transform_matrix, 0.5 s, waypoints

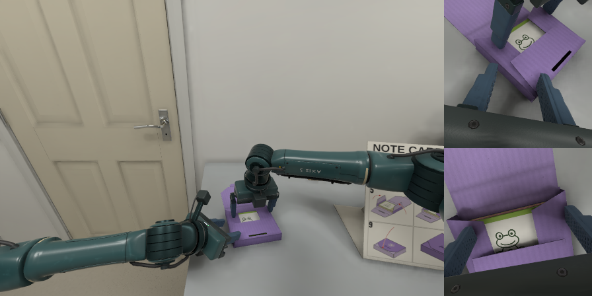R 523 -124 36, 18 -2 -98, 9 -99 3, 108. L 455 -43 41, 54 -62 -57, -75 -66 2, 49. Base. Camera 120 -5 458, 89 -5 -45, -6 -100 0
right matrix: 0.979 0.095 0.178 0.523 0.099 -0.995 -0.015 -0.124 0.176 0.033 -0.984 0.036; gripper: 0.108
left matrix: 0.385 -0.747 0.542 0.455 -0.414 -0.665 -0.622 -0.043 0.825 0.015 -0.565 0.041; gripper: 0.049
base: 0.000 0.000 0.000

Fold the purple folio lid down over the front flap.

right matrix: 0.978 0.104 0.179 0.529 0.108 -0.994 -0.014 -0.123 0.176 0.033 -0.984 0.055
left matrix: 0.394 -0.741 0.544 0.455 -0.412 -0.672 -0.616 -0.043 0.821 0.018 -0.570 0.038; gripper: 0.048
